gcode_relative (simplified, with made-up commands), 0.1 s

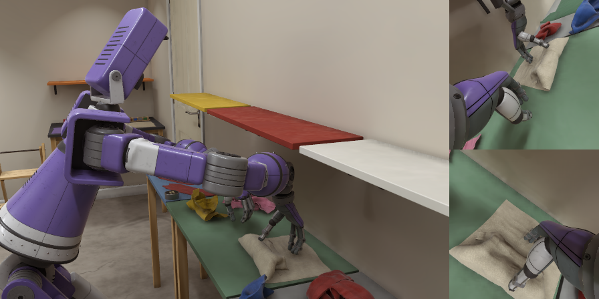R 545 -181 47, -45 3 -89, 89 2 -45, 96, tips 15 -8 124, 21 102 125, 4 103 126, -13 104 122. L 498 25 56, 3 -4 -100, -70 72 -5, 22, tips 15 -29 124, 21 -65 125, 4 -65 125, -12 -66 122. Base. Camera 17 -1287 605, 31 93 -22, 95 -32 -2

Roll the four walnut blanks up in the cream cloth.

T1 G91 G1 X-1.4 Y0.3 Z2.2 A-0.1 B-1.2 C0.0 S96.0
T1 M100 (index) 0.0 1.1 -0.2
T1 M100 (ring) -0.1 1.0 0.2
T2 G91 G1 X7.1 Y-6.3 Z0.4 A-0.5 B-0.5 C-0.2 S21.9
